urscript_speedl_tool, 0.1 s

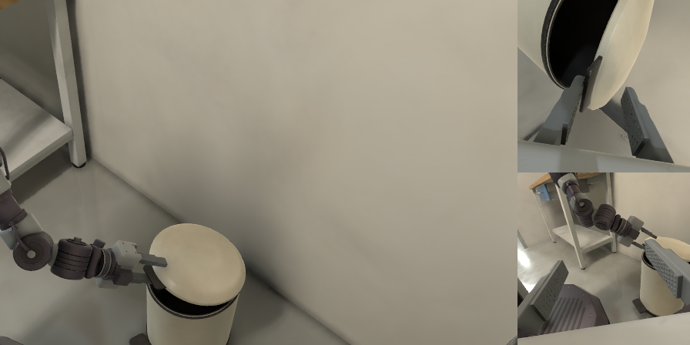R -144 1088 332, -30 7 95, 95 -12 30, 104. L -66 1245 703, 76 59 27, 50 -80 34, 48. Camera 1689, 11 77 63, 99 -14 0

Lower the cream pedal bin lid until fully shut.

speedl(in_tool([0.000, 0.000, 0.000, 0.00, 0.00, 0.00]), a=5) # right
rq_move(0) # right
speedl(in_tool([0.013, -0.151, 0.066, -0.03, -0.04, 0.02]), a=5) # left
rq_move(138) # left
